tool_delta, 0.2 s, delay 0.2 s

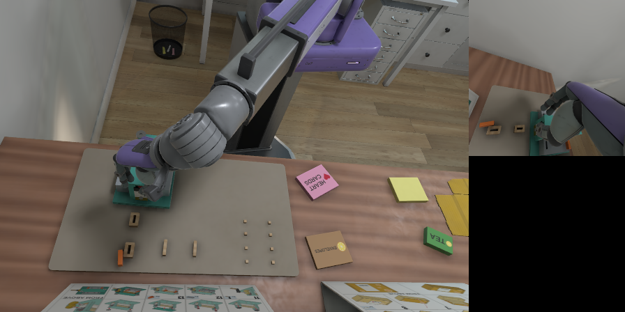R -98 576 317, -3 100 -8, -87 1 49, 23, tips 15 29 122, 24 66 123, 7 66 123, -9 32 78, -18 32 70. Base. Camera 766, 14 81 58, 98 -18 0

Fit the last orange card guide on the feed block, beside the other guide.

R565485530505503444501t500499500i500500500m500500500r500500500l500500500 B500500500
